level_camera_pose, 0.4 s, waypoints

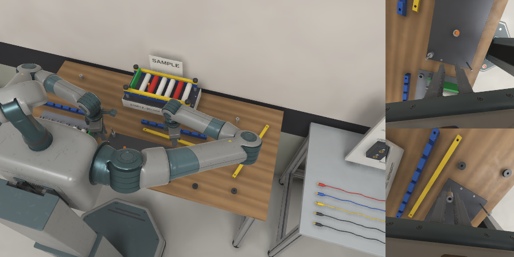R -69 1317 727, -1 100 0, 11 0 -99, 17. L -401 1298 746, 0 100 0, 12 0 -99, 26. Base. Camera 2235, 1 86 52, 100 -1 0
R483829432499600500511500401017 L400825437500600500512500401026 B500500500

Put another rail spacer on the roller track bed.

R483839432500600500511500401000
